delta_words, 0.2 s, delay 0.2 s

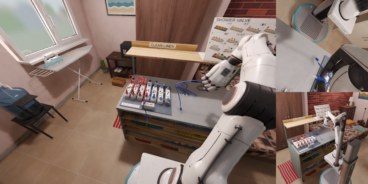R 480 417 523, -8 81 58, -50 47 -72, 0, tips 24 52 153, 26 80 156, 9 64 89, -14 61 79, -31 60 71. Base. Head 14 43. Camera 1541, 0 69 73, 100 0 0

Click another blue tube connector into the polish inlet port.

R right 3 up 63 away 4 tipaway 3 cw 20 tipleft 11 open 1t505523488i505478486m500500500r500500499l501499500 B500500500
